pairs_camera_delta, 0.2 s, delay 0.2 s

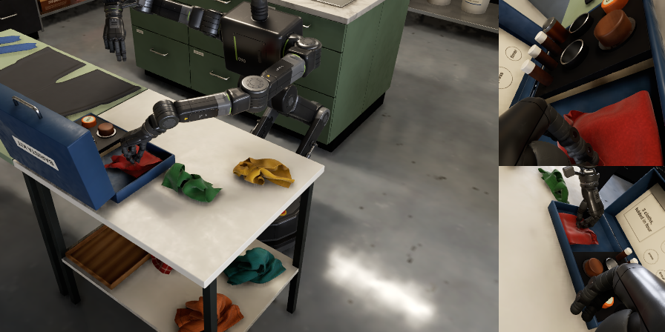R -476 -414 1870, -3 79 61, 16 61 -78, 26, tips 15 26 124, 24 67 126, 6 68 125, -10 40 66, -21 39 59. L -382 -23 1661, -13 83 55, 98 17 -3, 0, tips 15 -37 126, 23 -47 124, 9 -50 127, -10 -41 57, -22 -41 52. Base. Camera 1044, 3 -79 -61

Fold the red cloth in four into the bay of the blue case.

R: grip=+1 index index_x=+0 index_y=+0 index_z=+0 middle middle_x=+0 middle_y=+0 middle_z=+0 ring ring_x=+0 ring_y=+0 ring_z=+0 little little_x=+0 little_y=+0 little_z=+0 | L: position x=+1 y=-7 z=-19 thumb thumb_x=+1 thumb_y=-19 thumb_z=-7 index index_x=-2 index_y=+6 index_z=-2 middle middle_x=-3 middle_y=+10 middle_z=-6 ring ring_x=+0 ring_y=-2 ring_z=-2 little little_x=+0 little_y=+0 little_z=-1 | base forward=+0 left=+0 turn_left=+0.0
